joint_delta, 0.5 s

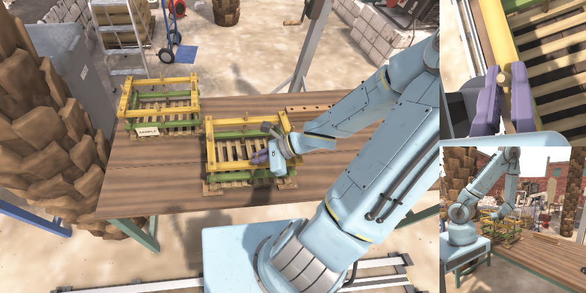R joints 52 32 34 146 -105 -44 -152, 360 28 196, 14 77 -63, 99 -17 1, 10. Torso joints 578. Base. Head -6 54. Camera 12 177 755, 58 -6 -81, -10 -100 0

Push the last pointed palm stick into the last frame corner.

R495525495501511523465491
